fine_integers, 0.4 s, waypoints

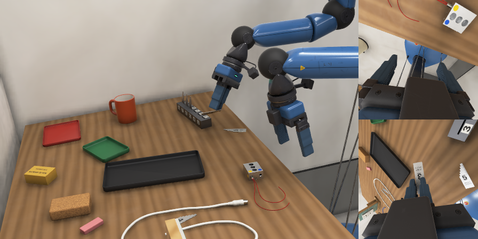R 526 -102 117, 49 27 -83, -54 -66 -53, 11. L 365 167 96, -22 4 -98, 29 -95 -10, 94. Base. Camera 680 1139 628, -3 -92 -40, -99 8 -11
52624,-10240,11730,-24567,9578,-5105,1116,36462,16685,9552,-30204,-4635,3211,9400,0,0,0

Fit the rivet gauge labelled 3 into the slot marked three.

53106,-13877,11761,-20681,13499,-3534,0,36489,16691,9564,-30202,-4634,3212,9400,20,-6,0
